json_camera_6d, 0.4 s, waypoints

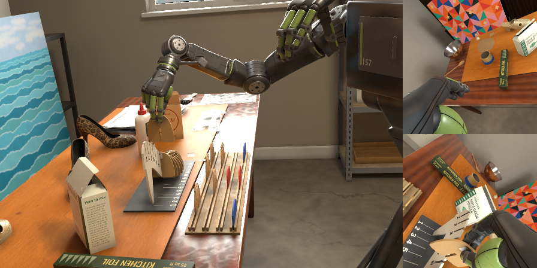R -125 -49 1399, -12 94 31, -31 26 -91, 0, tips 15 40 124, 23 54 125, 6 54 125, -10 42 56, -22 42 51. L 204 -161 896, 8 95 31, 92 -19 34, 96, tips 15 12 123, 21 -106 124, 4 -106 125, -13 -107 122, -28 -104 102. Base. Camera 625, -8 -95 -31
{"right": {"position": [-0.125, -0.049, 1.399], "rotation": [0.941, 0.210, -0.264, -0.314, 0.257, -0.914], "gripper": 0.000, "thumb": [0.015, 0.040, 0.124], "index": [0.023, 0.054, 0.125], "middle": [0.006, 0.054, 0.125], "ring": [-0.010, 0.042, 0.056], "little": [-0.022, 0.042, 0.051]}, "left": {"position": [0.204, -0.161, 0.896], "rotation": [-0.382, -0.257, 0.888, 0.921, -0.192, 0.340], "gripper": 0.096, "thumb": [0.015, 0.012, 0.123], "index": [0.021, -0.106, 0.124], "middle": [0.004, -0.106, 0.125], "ring": [-0.013, -0.107, 0.122], "little": [-0.028, -0.104, 0.102]}, "base": [0.000, 0.000, 0.000]}

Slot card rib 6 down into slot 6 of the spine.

{"right": {"position": [-0.144, -0.039, 1.408], "rotation": [0.983, 0.162, -0.090, -0.128, 0.243, -0.961], "gripper": 0.000, "thumb": [0.016, 0.049, 0.120], "index": [0.022, 0.049, 0.123], "middle": [0.005, 0.049, 0.122], "ring": [-0.010, 0.042, 0.057], "little": [-0.021, 0.041, 0.052]}, "left": {"position": [0.203, -0.160, 0.896], "rotation": [-0.382, -0.258, 0.888, 0.920, -0.193, 0.340], "gripper": 0.096, "thumb": [0.015, 0.012, 0.123], "index": [0.021, -0.106, 0.124], "middle": [0.004, -0.106, 0.125], "ring": [-0.013, -0.107, 0.122], "little": [-0.028, -0.104, 0.102]}, "base": [0.000, 0.000, 0.000]}
